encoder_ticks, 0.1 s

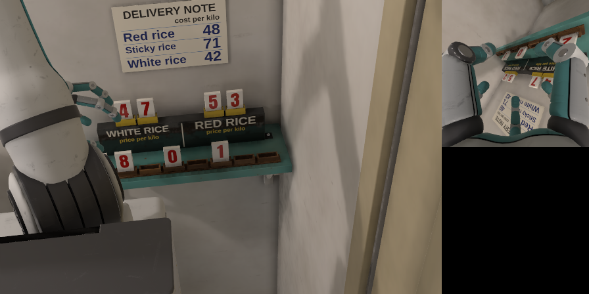R joints -25 31 116 128 -57 -117, 521 38 206, 15 -65 -74, 99 7 15, 106, tips 0 -61 147, 58 -19 147, 36 49 147, -36 49 147, -58 -19 147. Torso joints 860. Camera -471 -157 898, 79 -5 -62, -10 -99 -5
1759,2397,3372,3509,1400,719,106,0,-61,147,58,-19,147,36,49,147,-36,49,147,-58,-19,147,860

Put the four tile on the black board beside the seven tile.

1741,2366,3419,3518,1400,738,106,0,-62,147,58,-18,147,36,50,147,-36,49,147,-58,-18,147,860
